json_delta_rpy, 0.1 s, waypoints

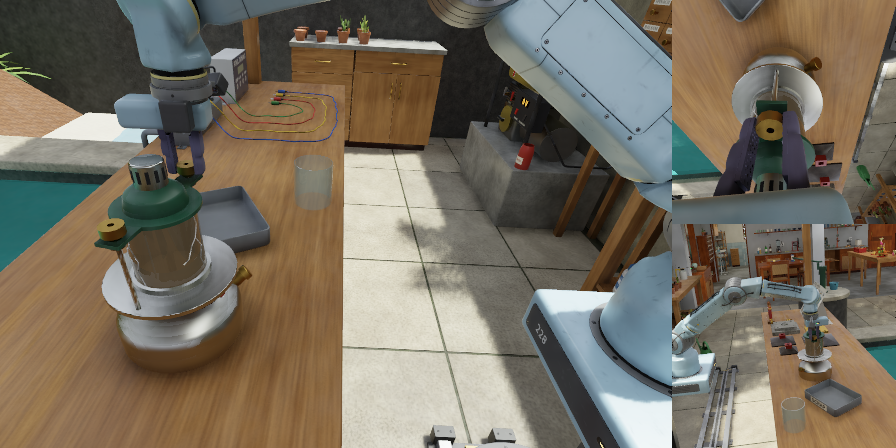R 695 -128 236, 0 0 -100, -100 -6 0, 23. Base. Camera 504 343 460, -1 -84 -55, -100 -2 5

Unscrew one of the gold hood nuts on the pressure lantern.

{"arm": {"position": {"x": -0.7, "y": -0.1, "z": 0.0}, "rotation": {"roll": 0.0, "pitch": 0.0, "yaw": -0.5}, "grip": 0.46}, "base": {"forward": 0.0, "left": -0.4, "turn_left": 0.0}}
